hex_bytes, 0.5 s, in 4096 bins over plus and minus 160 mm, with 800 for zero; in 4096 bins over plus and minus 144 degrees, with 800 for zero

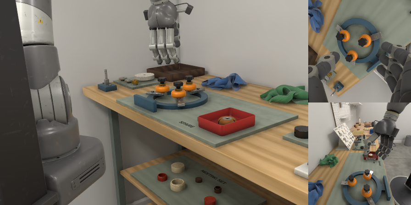R 53 164 1195, 20 93 31, -35 36 -86, 89, tips 0 -57 176, 30 55 178, 0 56 178, -30 55 178. Base. Camera 390, -2 28 96, 100 6 0

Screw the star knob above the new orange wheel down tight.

done
